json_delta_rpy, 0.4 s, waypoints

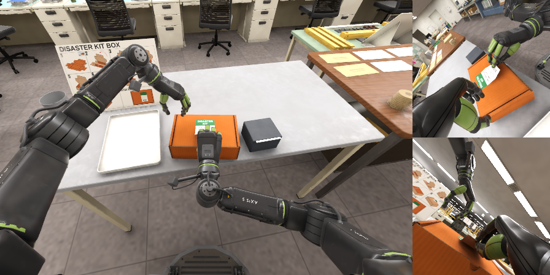R 505 5 893, 85 -4 -52, 52 2 85, 0, tips 15 42 124, 22 52 125, 4 53 125, -12 48 121, -28 49 110. L 595 118 919, 0 5 -100, -1 100 5, 40, tips 15 -19 124, 21 -74 126, 4 -74 125, -13 -74 122, -28 -77 109. Base. Head 0 50. Camera 100 1 1362, 64 0 -77, 0 -100 0

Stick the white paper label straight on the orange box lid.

{"right": {"position": {"x": -0.1, "y": -0.1, "z": -0.1}, "rotation": {"roll": 0.0, "pitch": 0.1, "yaw": 0.0}, "thumb": {"thumb_x": 0.4, "thumb_y": 11.9, "thumb_z": -4.3}, "index": {"index_x": -1.5, "index_y": -9.8, "index_z": -4.0}, "middle": {"middle_x": 0.3, "middle_y": -6.0, "middle_z": -3.0}, "ring": {"ring_x": -0.2, "ring_y": -0.2, "ring_z": 0.2}, "little": {"little_x": 0.0, "little_y": -0.1, "little_z": 0.0}}, "left": {"position": {"x": -6.1, "y": -57.4, "z": -12.1}, "thumb": {"thumb_x": 0.1, "thumb_y": 0.1, "thumb_z": 0.0}, "index": {"index_x": 0.0, "index_y": -0.1, "index_z": 0.0}, "middle": {"middle_x": 0.0, "middle_y": -0.1, "middle_z": 0.0}, "ring": {"ring_x": 0.1, "ring_y": 0.6, "ring_z": -0.1}, "little": {"little_x": 0.2, "little_y": 0.3, "little_z": -0.2}}, "head": {"pan": 0.1, "tilt": 0.0}}
